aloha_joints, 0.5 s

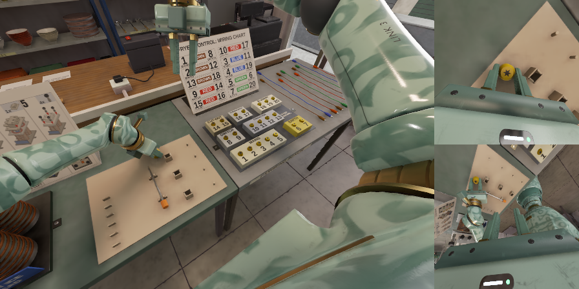R joints 121 32 -101 66 -97 130 35, 532 -194 326, -28 27 -92, -70 -72 0, 30. L joints 89 2 -106 56 -103 58 -21, 598 -53 16, 18 -32 -93, -87 -50 0, 32. Torso joints 294. Base. Camera 149 -42 519, 54 -35 -76, -54 -84 0
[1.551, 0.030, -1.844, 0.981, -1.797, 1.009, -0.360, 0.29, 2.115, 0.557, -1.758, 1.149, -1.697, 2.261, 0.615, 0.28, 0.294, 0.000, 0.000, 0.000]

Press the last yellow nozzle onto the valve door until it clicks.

[1.677, 0.201, -1.779, 1.217, -1.740, 1.099, -0.276, 0.01, 2.115, 0.558, -1.758, 1.149, -1.697, 2.261, 0.615, 0.28, 0.294, 0.000, 0.000, 0.000]
